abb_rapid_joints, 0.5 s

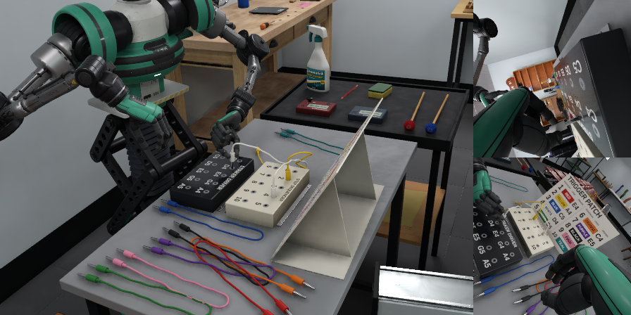R joints -12 62 29 130 85 -79 -15, 368 -298 1043, -1 0 -100, 74 67 0, 18, tips 15 30 124, 21 63 125, 4 63 125, -12 64 122, -27 66 109. L joints 25 52 -64 121 79 -14 -111, 373 -23 895, 76 -48 -43, 51 86 -5, 2, tips 15 -34 124, 16 -57 125, 6 -45 63, -10 -43 56, -22 -42 51. Torso joints 312. Base. Camera 1230 -990 1550, -58 67 -46, 78 63 -7
T_ROB_R: MoveAbsJ [-12.4,62.4,28.6,129.9,85.3,-79.1,-15.0], vmax, fine, tool0;
T_ROB_R: g_MoveTo 18.1;
T_ROB_R: Set_thumb [14.7,30.2,124.4];
T_ROB_R: Set_index [21.0,63.3,125.1];
T_ROB_R: Set_middle [4.1,63.2,124.9];
T_ROB_R: Set_ring [-12.5,63.8,121.8];
T_ROB_R: Set_little [-27.5,66.2,109.3];
T_ROB_L: MoveAbsJ [25.4,51.6,-63.6,120.6,79.1,-14.4,-111.3], vmax, fine, tool0;
T_ROB_L: g_MoveTo 2.3;
T_ROB_L: Set_thumb [14.6,-34.0,124.5];
T_ROB_L: Set_index [15.9,-57.2,125.4];
T_ROB_L: Set_middle [6.5,-45.2,62.5];
T_ROB_L: Set_ring [-9.8,-42.8,56.2];
T_ROB_L: Set_little [-21.6,-42.1,50.6];
Set_torso [311.9];
Set_base [0.0,0.0,0.0];

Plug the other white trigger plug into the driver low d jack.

T_ROB_R: MoveAbsJ [-12.3,62.5,28.5,129.8,85.4,-79.1,-15.0], vmax, fine, tool0;
T_ROB_R: Set_index [21.0,63.4,125.1];
T_ROB_R: Set_middle [4.1,63.1,125.5];
T_ROB_R: Set_ring [-12.5,63.7,121.8];
T_ROB_R: Set_little [-27.4,66.1,109.3];
T_ROB_L: MoveAbsJ [30.4,47.5,-59.3,122.0,67.9,-33.6,-87.6], vmax, fine, tool0;
T_ROB_L: g_MoveTo 0.0;
T_ROB_L: Set_thumb [16.3,-49.8,118.9];
T_ROB_L: Set_index [18.2,-42.6,119.8];
T_ROB_L: Set_middle [6.5,-45.2,62.4];
T_ROB_L: Set_ring [-9.9,-43.0,56.1];
T_ROB_L: Set_little [-21.3,-42.1,50.5];
Set_base [0.0,0.1,0.0];
